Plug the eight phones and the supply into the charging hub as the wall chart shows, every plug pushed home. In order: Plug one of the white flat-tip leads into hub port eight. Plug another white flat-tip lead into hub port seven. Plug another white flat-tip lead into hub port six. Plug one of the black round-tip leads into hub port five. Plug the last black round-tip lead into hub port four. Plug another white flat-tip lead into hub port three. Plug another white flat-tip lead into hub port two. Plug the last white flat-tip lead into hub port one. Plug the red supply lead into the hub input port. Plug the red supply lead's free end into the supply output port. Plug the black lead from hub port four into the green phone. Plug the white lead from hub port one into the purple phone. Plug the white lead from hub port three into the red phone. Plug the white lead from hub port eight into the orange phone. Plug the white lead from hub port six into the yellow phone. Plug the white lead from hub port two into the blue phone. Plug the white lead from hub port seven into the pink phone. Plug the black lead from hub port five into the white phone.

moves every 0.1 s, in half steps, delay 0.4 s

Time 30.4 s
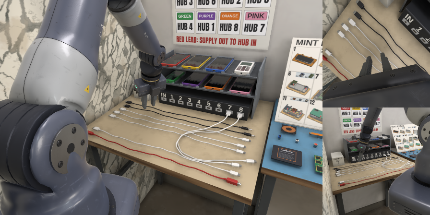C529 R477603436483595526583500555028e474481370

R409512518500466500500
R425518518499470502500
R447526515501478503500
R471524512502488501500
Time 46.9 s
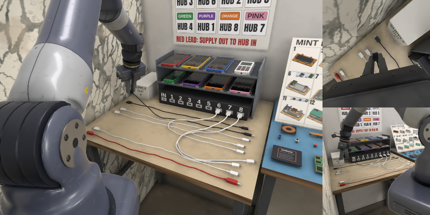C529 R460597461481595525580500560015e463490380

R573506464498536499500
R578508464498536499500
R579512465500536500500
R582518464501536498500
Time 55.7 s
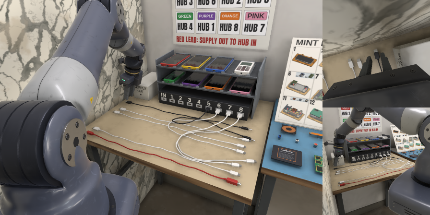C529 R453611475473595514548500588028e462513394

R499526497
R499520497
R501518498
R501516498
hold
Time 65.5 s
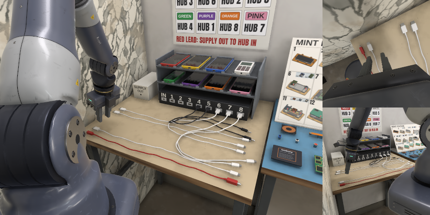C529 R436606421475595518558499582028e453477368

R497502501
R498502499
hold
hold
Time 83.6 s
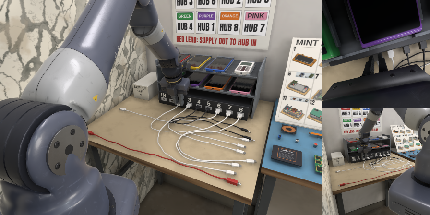C529 R511612455515595527587500451015e482499382

hold
R497498496
hold
hold
R497498496499500502514
R497498496499500502509
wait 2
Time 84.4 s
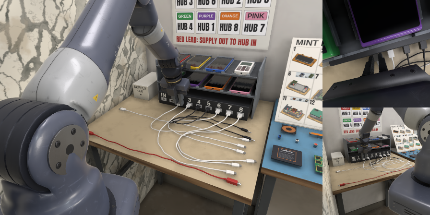C529 R511612455515595527587500451015e481498382

R497488494500498500500
R492470485500494500500
R487456477501486498500
R483456473500476500500
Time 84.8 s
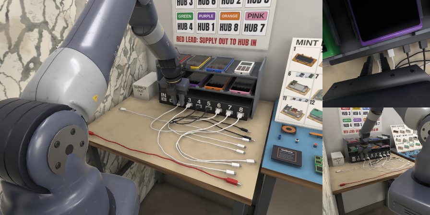C529 R511612455515595527587500451024e481498382

R476464476500468500500
R469472482500464500500
R461480489499464502504
R455488495499464502500
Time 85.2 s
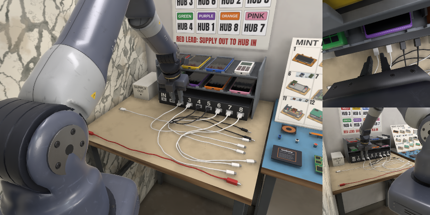C529 R509606451513595528591500458024e480493378

R448494500500464500500
R444498503500464500500
R442500503500464500500
R442502503502464501500
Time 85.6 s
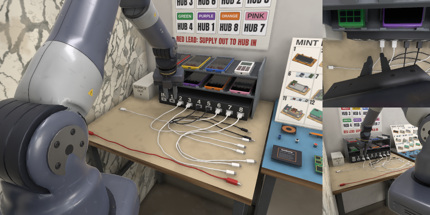C529 R500601448504595530599500487028e478486373

R445502505501464503500
R444502507499464502500
R444504507500466500500
R444504507500464500500
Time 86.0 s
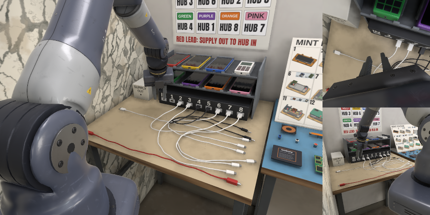C529 R488601449496595531599500514028e474485374

R445504510500464500500
R447504511500464500500
R447506511501466503500
R447508511501464503500
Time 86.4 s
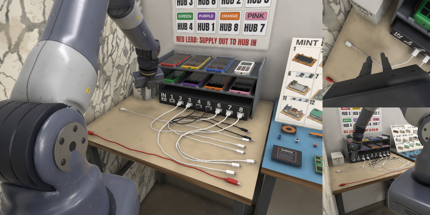C529 R476602451488595528592500540028e470486376

R447508511500464500500
R447508511500464500500
R449512512500464500500
R455516513500466500500
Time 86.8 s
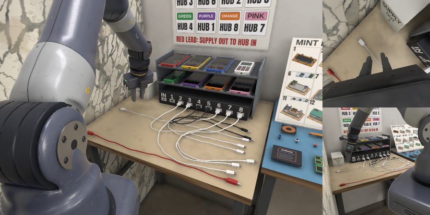C529 R465603453481595524580500561028e467488379

R462520512500472500500
R471522512502478501500
R482518509502486501500
R492510503
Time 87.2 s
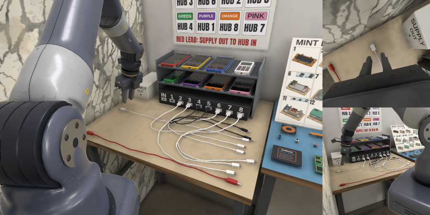C529 R454606456476595518560500580028e463493383

R496504500
hold
R498500499
hold
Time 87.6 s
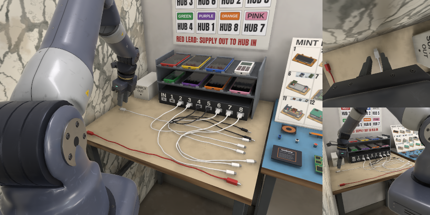C529 R448610459473595515548500588028e460499387

R500500500
hold
hold
hold
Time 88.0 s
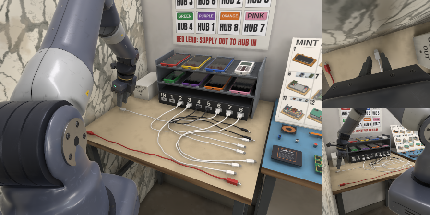C529 R448611459473595515548500588028e460499387

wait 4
R504512497500498500496
R504524497500494500500
R502524496
R501518498500498500500
R502518496
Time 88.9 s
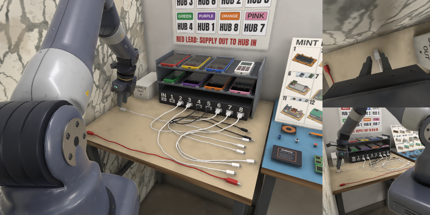C529 R448612459473595515548500588024e460500387

R501516498
R501508498
hold
R501502498500500500476
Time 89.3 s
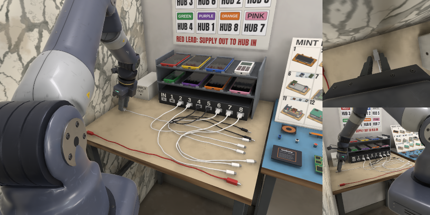C529 R448617459473595514546500589024e460503389

hold
R499502497
hold
hold
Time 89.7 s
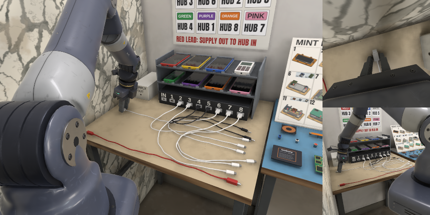C529 R448618459473595514546500589023e460504390

hold
R503486499499504502500
R506472501499512502500
R515464510500522500500
R521468516500530500500
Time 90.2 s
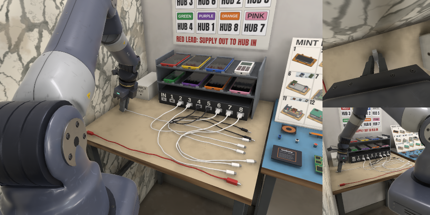C529 R449618459473595514546500589015e460504390

R526472516500536500500
R527478514501536498500
R530484511501536498500
R534490509500538500500
